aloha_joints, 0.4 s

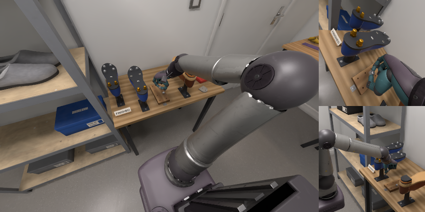R joints 85 21 70 110 12 37 -56, 479 -92 129, 0 0 -100, 89 46 0, 5, tips 18 33 106, 18 60 108, 7 44 63, -10 42 56, -22 42 51. Torso joints 508. Base. Camera 9 122 626, 56 -25 -79, -40 -91 0
[1.480, 0.368, 1.224, 1.924, 0.202, 0.640, -0.978, 0.05, 0.018, 0.033, 0.106, 0.018, 0.060, 0.108, 0.007, 0.044, 0.063, -0.010, 0.042, 0.056, -0.022, 0.042, 0.051, 0.508, 0.000, 0.000, 0.000]

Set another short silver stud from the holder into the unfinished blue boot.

[1.408, 0.268, 1.248, 1.726, 0.211, 0.837, -0.824, 0.00, 0.018, 0.039, 0.103, 0.019, 0.053, 0.104, 0.007, 0.045, 0.063, -0.010, 0.043, 0.056, -0.022, 0.042, 0.051, 0.508, 0.000, 0.000, 0.000]
